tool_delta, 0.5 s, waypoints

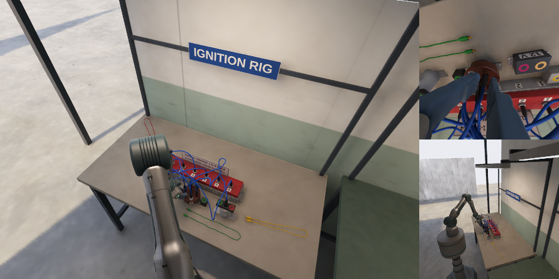R -134 1066 653, 29 89 34, -61 -10 78, 20. Base. Camera 1179, 1 71 70, 100 -2 0

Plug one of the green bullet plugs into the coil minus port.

R558463460493544534500 B500500500
